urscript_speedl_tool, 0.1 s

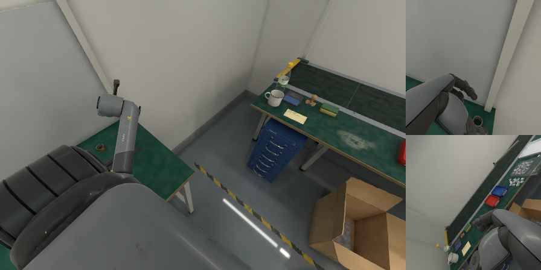R 508 277 105, -27 20 94, 92 34 19, 96, tips 17 -13 122, 29 106 123, 6 107 125, -18 107 121. L -399 530 573, 12 77 63, 99 -9 -9, 35, tips 17 -11 124, 27 -81 125, 6 -44 75, -13 -40 67. Base. Head 35 52. Camera 715, 0 79 61, 100 0 0

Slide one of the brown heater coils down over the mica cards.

speedl(in_tool([0.000, 0.000, 0.000, 0.00, 0.00, 0.00]), a=5) # right
rq_move(0) # right
set_thumb([0.000, 0.000, 0.000]) # right
set_index([0.000, 0.000, 0.000]) # right
set_middle([0.000, 0.000, 0.000]) # right
set_ring([0.000, 0.000, 0.000]) # right
speedl(in_tool([-0.170, -0.103, 0.192, 0.35, 0.12, -0.48]), a=5) # left
rq_move(160) # left
set_thumb([0.000, 0.000, 0.000]) # left
set_index([0.000, 0.000, 0.000]) # left
set_middle([0.000, 0.000, 0.000]) # left
set_ring([0.000, 0.000, 0.000]) # left
set_base([0.000, 0.000, 0.00])
set_head([0.00, 0.00])
